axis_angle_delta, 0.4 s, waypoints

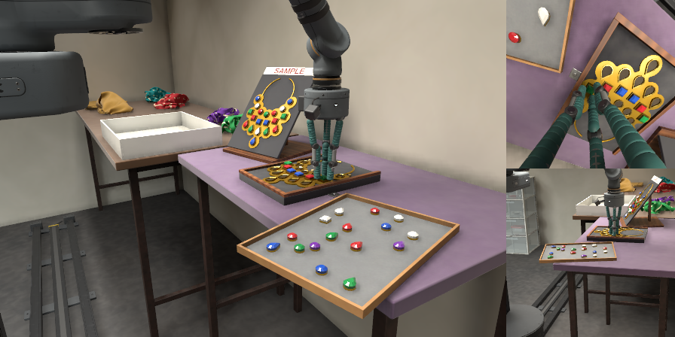R 655 13 43, -1 0 -100, -96 28 0, 19. Camera 98 -652 325, 46 84 -30, 87 -49 -3

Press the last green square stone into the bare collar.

position: 0.0 0.0 -0.9; rotation: -0.24 0.94 0.23 0.1; gripper: 1.3
